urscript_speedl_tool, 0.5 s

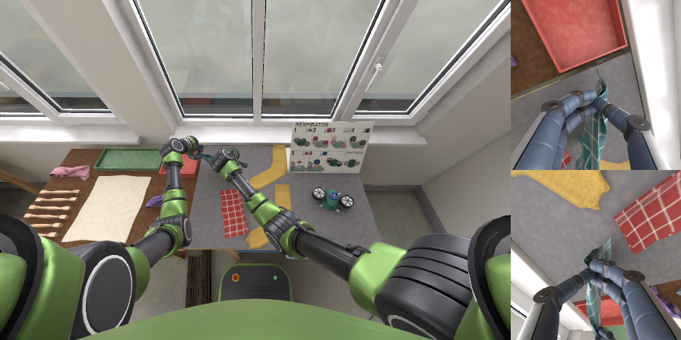R -121 780 515, -9 98 20, -38 15 -91, 0, tips 0 -10 143, 12 0 145, -12 -2 145. L -308 780 602, 2 95 30, 44 -27 86, 0, tips 0 4 144, 12 -8 146, -12 -5 146. Base. Head 0 57. Camera 1682, 0 84 54, 100 0 0

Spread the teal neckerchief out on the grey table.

speedl(in_tool([-0.013, -0.155, 0.043, 0.38, 0.07, -0.53]), a=5) # right
rq_move(254) # right
set_thumb([0.000, 0.000, 0.000]) # right
set_index([0.000, 0.000, 0.000]) # right
set_middle([0.000, 0.000, 0.000]) # right
speedl(in_tool([0.009, 0.045, 0.025, -0.24, 0.05, -0.53]), a=5) # left
rq_move(255) # left
set_thumb([0.000, 0.000, 0.000]) # left
set_index([0.000, 0.000, 0.000]) # left
set_middle([0.000, 0.000, 0.000]) # left
set_base([0.000, 0.000, 0.000])
set_head([0.00, 0.00])
